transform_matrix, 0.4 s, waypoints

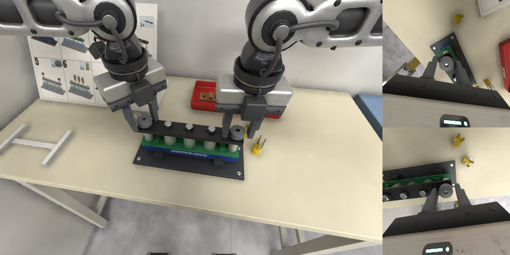R 351 -94 971, 0 0 -100, -5 -100 0, 41. L 381 109 970, 0 0 -100, 63 -77 0, 41. Base. Head 1 49. Camera 118 1 1250, 65 1 -76, 1 -100 0
right matrix: 0.999 -0.054 0.002 0.351 -0.054 -0.999 -0.003 -0.094 0.002 0.003 -1.000 0.971; gripper: 0.041
left matrix: 0.774 0.634 -0.001 0.381 0.634 -0.774 0.001 0.109 0.000 -0.001 -1.000 0.970; gripper: 0.041
base: 0.000 0.000 0.000
head: 0.014 0.857

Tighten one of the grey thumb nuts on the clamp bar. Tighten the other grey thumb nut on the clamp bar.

right matrix: 0.600 0.800 0.002 0.350 0.800 -0.600 -0.002 -0.094 0.000 0.003 -1.000 0.971
left matrix: -0.097 0.995 -0.002 0.381 0.995 0.097 0.000 0.109 0.000 -0.002 -1.000 0.971
